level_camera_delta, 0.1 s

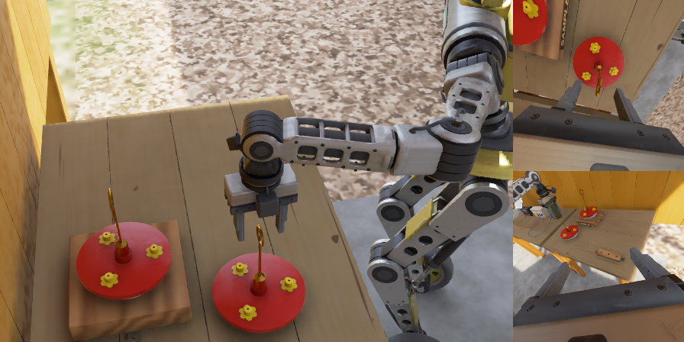R 211 665 1350, -60 47 -65, -72 4 69, 110. L 9 808 706, 0 100 0, 96 0 27, 60. Base. Camera 1022, 0 69 72, 100 0 0

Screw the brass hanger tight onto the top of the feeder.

R500500500 L500456501500500500500 B500500500
